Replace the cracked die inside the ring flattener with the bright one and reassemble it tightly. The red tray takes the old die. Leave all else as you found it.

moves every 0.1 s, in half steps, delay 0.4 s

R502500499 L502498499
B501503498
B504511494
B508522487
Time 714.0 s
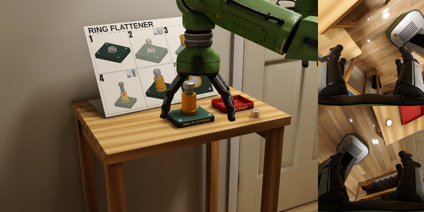C520 R593559506499600500504501600126t518426647i518574647m482574647r482426647e660523478 L519578457500600501598500482126t518574647i518426647m482426647r482574647e582532417

B513532481
B517541475
B520548471
B522554468
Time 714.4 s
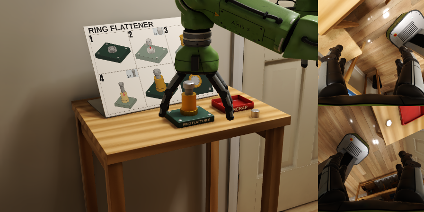C520 R591559506499600499506501600126t518426647i518574647m482574647r482426647e656523476 L516577458499600500598501480126t518574647i518426647m482426647r482574647e577532416

B523557466
R503498500 B524558464
B524556465
B523555467
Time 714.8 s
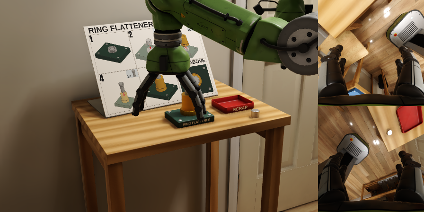C520 R576559503499600500514501599126t518426647i518574647m482574647r482426647e640523468 L497578462500600501596500472126t518574647i518426647m482426647r482574647e556532415

B520550470
B517543474
B514535479
B510526484
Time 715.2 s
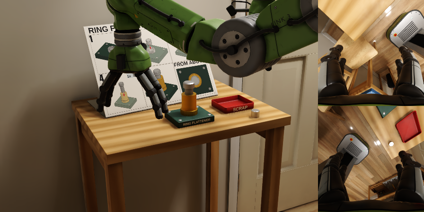C520 R559559501499600500524500597126t518426647i518574647m482574647r482426647e618523460 L476578469500600501592500462126t518574647i518426647m482426647r482574647e530532416

B506515491
hold
hold
hold
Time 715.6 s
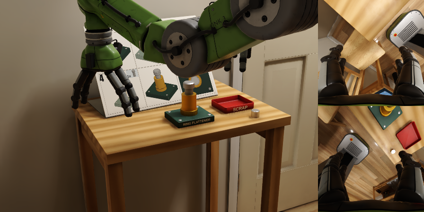C520 R547559501500600500531500595126t518426647i518574647m482574647r482426647e605523456 L462578474501600501590500456126t518574647i518426647m482426647r482574647e513532418

hold
hold
hold
hold
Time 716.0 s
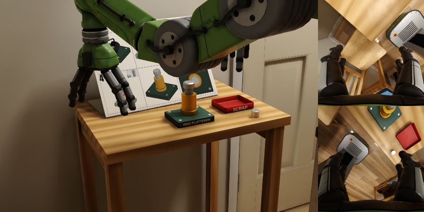C520 R548559502499600500531501595126t518426647i518574647m482574647r482426647e604523456 L463577475500600501589500455126t518574647i518426647m482426647r482574647e512532418

hold
hold
R516504521504518504500t500501500i500499500m500499500r500501500 L512496508501524501500t500499500i500501500m500501500r500499500
R529510546510536507500t500507500i500494500m500494500r500506500 L518496519503550503500t500493500i500507500m500507500r500493500
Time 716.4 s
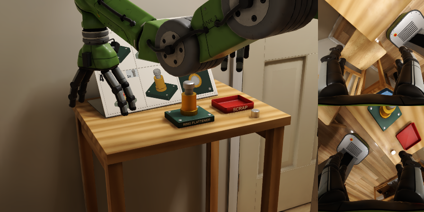C520 R547559502499600500531501595126t518426647i518574647m482574647r482426647e604523456 L462578475500600501589500455126t518574647i518426647m482426647r482574647e512532418

R539516566515552511500t500512500i500488500m500488500r500512500 L524496527504572504500t500488500i500512500m500512500r500488500
R546520580519562512500t500511500i500489500m500489500r500511500 L528494531507588504500t500489500i500512500m500512500r500488500
R549522586519566512500t500509499i500489499m500489499r500511499 L531494534507594504500t500491500i500511500m500511500r500489500
R550520587522568512500t500506500i500489500m500489500r500511500 L530494536506594505500t500494500i500511500m500511500r500489500
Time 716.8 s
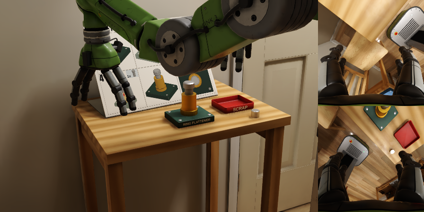C520 R550560506497600503544498590126t518428647i518572647m482572647r482428647e605526456 L464577477499600502580501440126t518572647i518428647m482428647r482572647e512532418

R550520587522568512500t500505500i500489500m500489500r500511500 L530494536507594507500t500495500i500511500m500511500r500489500e506486503
R549520586522568512500t500505500i500488500m500488500r500512500 L531494534507596507500t500495500i500511500m500511500r500489500e507482501
R547520584522568512500t500507500i500489500m500489500r500511500e500514506 L531494531507596510500t500493500i500511500m500511500r500489500e506496503
R544520579520564511500t500508500i500489500m500489500r500511500e504502501 L531494531508594512500t500492500i500511500m500511500r500489500e506506503
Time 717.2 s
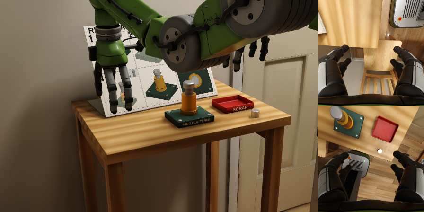C520 R559565523493598516577495563102t518440647i518559647m482559647r482441647e606532456 L469577484499600506532506405103t518560647i518441647m482441647r482559647e514531419

R536514561517548508500t500508500i500488500m500488500r500512500 L532494530506594514500t500492500i500512500m500512500r500488500e506502503
R524508542513532507500t500509500i500489500m500489500r500511500 L532494530506594514500t500491500i500511500m500511500r500489500
R511504521507518504500t500509500i500495500m500495500r500505500 L531494529506594514500t500491500i500505500m500505500r500495500
Rt500509500i500495500m500495500r500505500e499500501 L534494528506594514500t500491500i500504500m500504500r500496500e505504507
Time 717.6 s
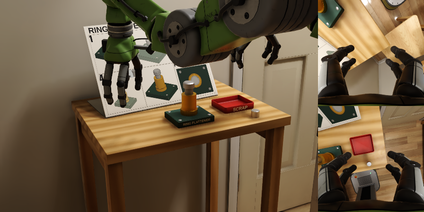C520 R570570544499594534599497511079t518449647i518544647m482544647r482456647e607536459 L477575492499599513452510413079t518551647i518456647m482456647r482544647e515529419

Rt500510500 L534494526506594517500t500490500
Rt500507499i500487498m500487498r500513498 L534494526506594520500t500494499i500513498m500513498r500487498
Rt500501500i500499500m500499500r500501500 L534494526505592521500t500499500i500501500m500501500r500499500
R501500499t500503500i500498500m500498500r500502500e500498500 L534496526505592521500t500496499i500504499m500504499r500496499e506506505
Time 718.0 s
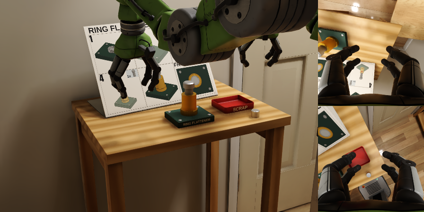C520 R574571550502592539600500495059t518460647i518535647m482535647r482465647e606537460 L484574499499598518406505466060t518540647i518465647m482465647r482535647e517529420

Rt500501501i500505501m500505501r500495501 L534494526505594521500t500498500i500495500m500495500r500505500
Rt500502500i500503500m500503500r500497500 L535494524507592522500t500498500i500497500m500497500r500503500
L536494523507592525500
L535494521505592527500
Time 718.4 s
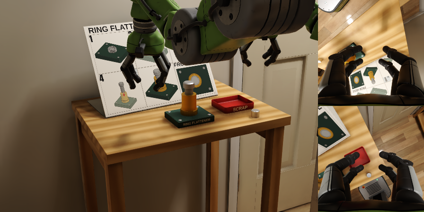C520 R574571550502592540600500496048t518465647i518529646m482529646r482471646e606536460 L491573506498597522407490535049t518535647i518470646m482470646r482530646e518529421

L533494520505592527500
L533494520507590528500
L535494518505590530500
L535494518505590530500
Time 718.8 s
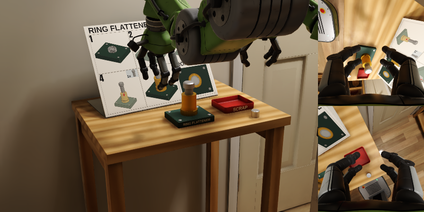C520 R574571550502592540600500496049t518467647i518532647m482532647r482468647e606536460 L498572511498596527455474586049t518533647i518468646m482468646r482532646e519529421

L535494518506590532500
L536494517506590532500
L537494516504588534500
L536496514506588535500
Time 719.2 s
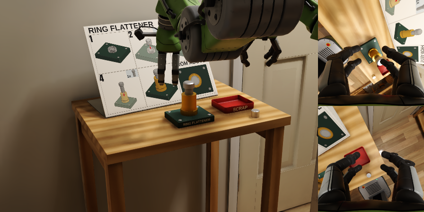C520 R574571550502592540600500496049t518467647i518532647m482532647r482468647e606536460 L506571516498594533525469592049t518533647i518468646m482468646r482532646e521528421

L533496514506586535500
L532494513506580532500
L526494510504564525500
L517496505503544517500
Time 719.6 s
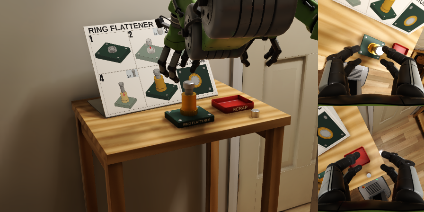C520 R574571550502592540600500496049t518467647i518532647m482532647r482468647e606536460 L514570520497593538583481552049t518533647i518468646m482468646r482532646e522527421

L507498501503522508500
hold
L501500499500500500500
hold
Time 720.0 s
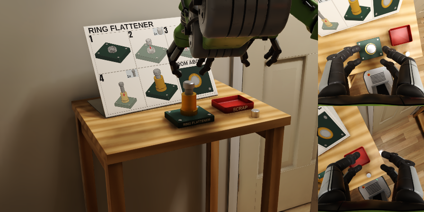C520 R574571550502592540600500496049t518467647i518532647m482532647r482468647e606536460 L519569523498591542600499506049t518533647i518468646m482468646r482532646e523526421

hold
hold
R501498496 L500498497
L500498494
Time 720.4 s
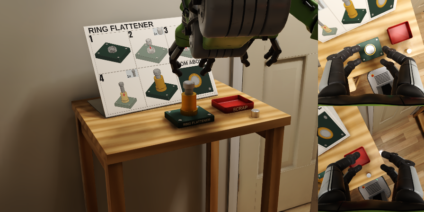C520 R574571550502592540600500496049t518467647i518532647m482532647r482468647e606536460 L520570523498591542600500503049t518533647i518468646m482468646r482532646e523526421

hold
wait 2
L499518499
L497540500
L494550500
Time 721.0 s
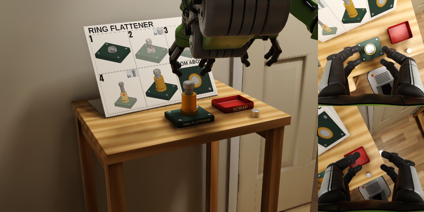C520 R574571550502592540600500496049t518467647i518532647m482532647r482468647e607536460 L520570523498591542600500503049t518533647i518468646m482468646r482532646e523526420

L496552499500498500500
L500540497
L500526497
L501512499
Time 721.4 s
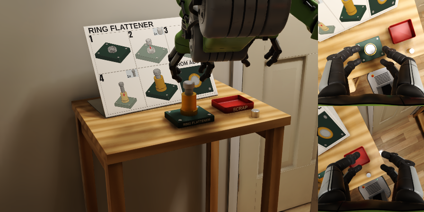C520 R574571550502592540600500496049t518467647i518532647m482532647r482468647e607536460 L519577523498591542600500503049t518533647i518468646m482468646r482532646e523529420

hold
hold
hold
Lt500495500i500505500m500505500r500495500
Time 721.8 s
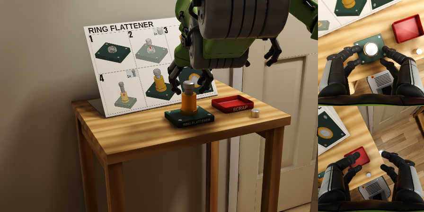C520 R574571550502592540600500496049t518467647i518532647m482532647r482468647e607536460 L519584523498591542600500504049t518533647i518468646m482468646r482532646e523531420

Lt500489500i500511500m500511500r500489500
Lt500488500i500512500m500512500r500488500
Lt500488500i500512500m500512500r500488500
Lt500495500i500505500m500505500r500495500
Lt500492497i500512496m500509497r500491497
Lt500484493i500525489m500519491r500481491
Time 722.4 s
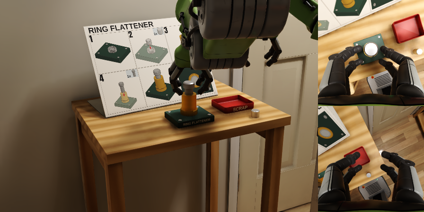C520 R574571550502592540600500496049t518467647i518532647m482532647r482468647e607536460 L519583523498591542600500504032t518524647i518476646m482476646r482524646e523531420

Lt500478489i500533484m500526486r500474486
Li500531485m500520489r500480489
Lt500475489i500534484m500515493r500485493
L500490497t500476490
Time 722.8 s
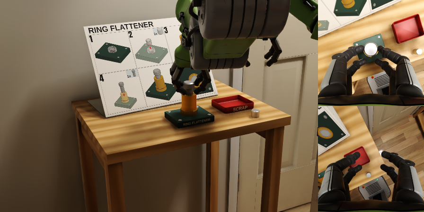C520 R574571550502592540600500496049t518467647i518532647m482532647r482468647e607536460 L519583523498591542600500504028t518522647i518477647m482487644r482513644e523531420

L500474497
L500454500
L499438499
L484444496501496501500
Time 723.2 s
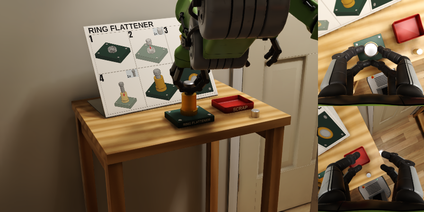C520 R574571550502592540600500496049t518467647i518532647m482532647r482468647e607536460 L519584523498591542600500504027t518521646i518478646m482495640r482505640e523531420

L460470493500490500500
L436502493500484500500
L419522493500482500500
L410534491500480500500
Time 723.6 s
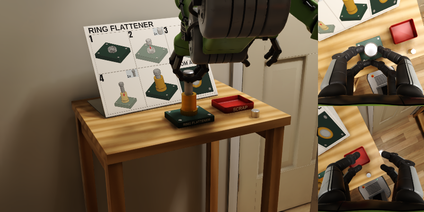C520 R574571550502592540600500496049t518467647i518532647m482532647r482468647e607536460 L517573523497591542600500505027t518521646i518478646m482495641r482505641e523528420

L408538491501478501500
L410538491501476501500
L410536491501476501500
L413536491500480503500
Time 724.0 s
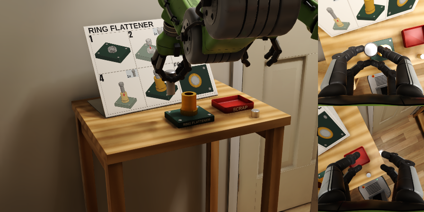C520 R574571550502592540600500496049t518467647i518532647m482532647r482468647e607536460 L501577522493591541598500518027t518521646i518478646m482495641r482505641e521529421

L420542492500482503500
L440542494501484501500
L472538495
L491528498
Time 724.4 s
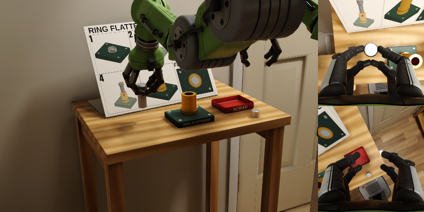C520 R574571550502592540600500496049t518467647i518532647m482532647r482468647e607536460 L481586520486591539594500534027t518521646i518478646m482495641r482505641e517532424

L500518497
L503508497
hold
hold
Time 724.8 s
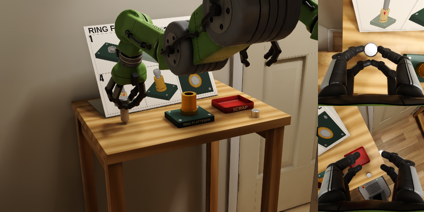C520 R574571550502592540600500496049t518467647i518532647m482532647r482468647e607536460 L472595520483591538591500541027t518521646i518478646m482495641r482505641e515535425

L501500499
hold
R487500493497498500500 Lt500488496i500518494m500508496r500492496
R461506483493494499500 Lt500501500i500501500m500501500r500499500
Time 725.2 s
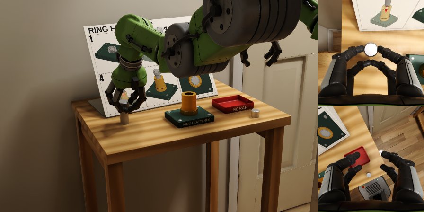C520 R574571550502592540600500496049t518467647i518532647m482532647r482468647e607536460 L472596520483591538591500541027t518521646i518478646m482495641r482505641e515535425

R435512473486490498500 L500498497i500499500m500499500r500501500
R416518464481486496500 Lt500501500i500499500m500499500r500501500
R404518460480484498500 Lt500501500i500498500m500498500r500502500
R399518459479482499500 Lt500502500i500498500m500498500r500502500
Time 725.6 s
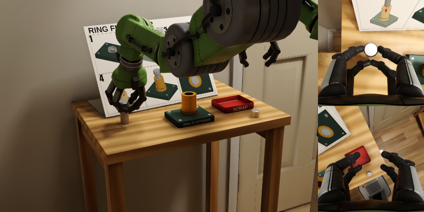C520 R571571549501592538600500497049t518467647i518532647m482532647r482468647e606536460 L472596520483591539591500541028t518521646i518478646m482494641r482506641e515535425

R401520460479482499500 Lt500509500i500492500m500484503r500516503
R402520459477484498500 L501498499t500511500i500490500m500479504r500521504
R401520457477484498500 Lt500508500i500493500m500480504r500520504
R401520460477482501500 Lt500502500i500497500m500487502r500513502
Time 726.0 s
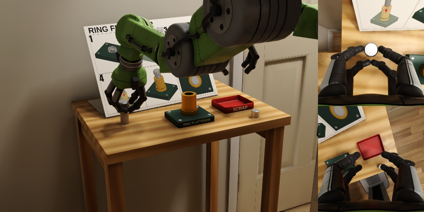C520 R552576541500597526600498508049t518467647i518532647m482532647r482468647e600533465 L472596520483591538591500541033t518524647i518475647m482492642r482508642e515535425

R415530465482486502500 L501484499m500493501r500507501
R440546474487490502500 L501458499m500496501r500504501
R465552484492494500500 L491442492500492500500
R487540493 L475442480500480500500
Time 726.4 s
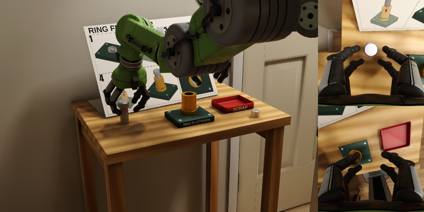C520 R528581531501600507597498522049t518467647i518532647m482532647r482468647e584526475 L472596520483591538591500541051t518534647i518467647m482471646r482529646e515535425

R501524499 L463456469500472500500
R504510498 L455478464500466500500
R503502500 L449492461499462501500
L449498461499462501500
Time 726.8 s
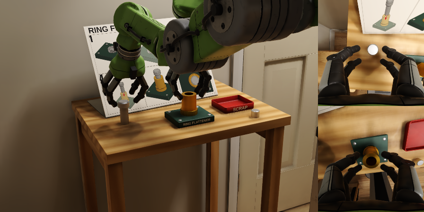C520 R518591527501600500596499527049t518467647i518532647m482532647r482468647e577526478 L469585518480591538588500547050t518533647i518467647m482467647r482533647e515533424

L449498461500462500500
L449498461500462500500
L449496461499462501500
L449496461499462501500
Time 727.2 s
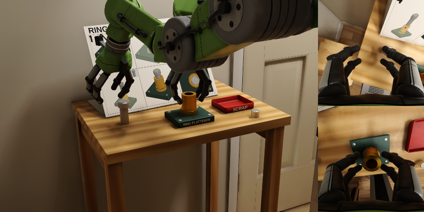C520 R518592527501600500596499527049t518467647i518532647m482532647r482468647e577527478 L458582509471591531572500569050t518533647i518467647m482467647r482533647e514532423

L449496461499464501500
L450498462499464501500
L459498468500468500500
L471496476500476500500
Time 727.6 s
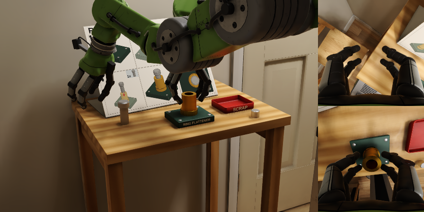C520 R518592527500600500596500527049t518467647i518532647m482532647r482468647e577527478 L446582501463591521550500587050t518533647i518467647m482467647r482533647e512532423

L481496485499486501500
hold
hold
hold
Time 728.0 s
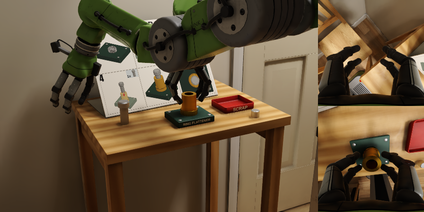C520 R518592527500600500596499527049t518467647i518532647m482532647r482468647e577527478 L436582494460591512528500596050t518533647i518467647m482467647r482533647e509532425

hold
hold
R503498500 L504498498
L506498500
